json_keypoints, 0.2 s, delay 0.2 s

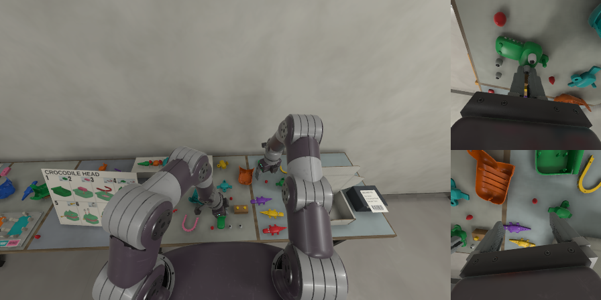R 512 -235 122, 1 0 -100, 36 -93 1, 94. L 352 -14 46, 4 -31 -95, 99 12 0, 12. Base. Head -2 49. Camera 21 -4 894, 65 -2 -76, -4 -100 0
{"right": {"points": [510.4, -234.4, 242.4, 490.7, -181.8, 122.0, 532.3, -288.0, 122.8]}, "left": {"points": [347.3, 23.4, 159.6, 368.3, -12.0, 45.7, 336.1, -16.0, 45.6]}, "base": [0.0, 0.0, 0.000], "head": [-0.038, 0.859]}

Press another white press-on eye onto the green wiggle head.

{"right": {"points": [510.4, -234.3, 242.4, 490.6, -181.8, 121.9, 532.3, -288.0, 122.8]}, "left": {"points": [346.1, 24.2, 157.8, 361.1, -12.0, 44.0, 341.2, -14.5, 43.9]}, "base": [0.0, -0.1, 0.000]}
